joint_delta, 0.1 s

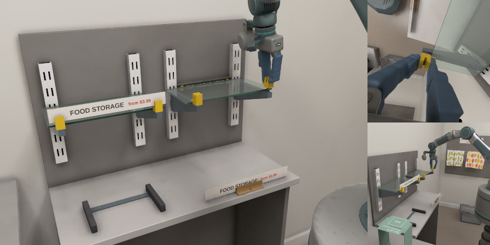R joints -8 43 71 -10 61 79, 718 54 323, 10 -14 -98, 92 40 3, 21. Torso joints 257. Base. Camera -379 381 602, 93 -3 -36, -5 -100 -2

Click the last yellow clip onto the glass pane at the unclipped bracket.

R499502502500497501479
